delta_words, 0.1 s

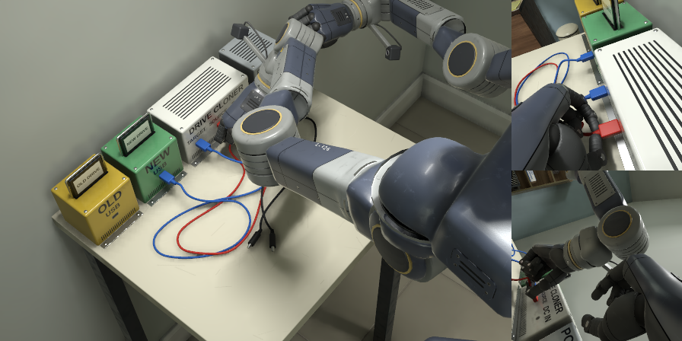R -13 983 1058, -88 45 -17, -24 -72 -65, 11, tips 15 29 125, 15 65 125, 6 44 74, -10 41 66, -21 39 60. L -128 1084 952, -28 93 22, 59 -2 81, 0, tips 16 -38 105, 20 -54 108, 6 -45 62, -10 -43 56, -22 -42 51. Base. Camera 1112, -6 78 62, 100 7 0

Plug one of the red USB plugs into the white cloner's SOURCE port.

R right 5 down 2 near 3 tipaway 0 close 1t500499500i500500500m500500500r500500499l500500500 L right 2 near 3 tipaway 0t503492497i501510495m500500500r500500500l501501501 B500500500
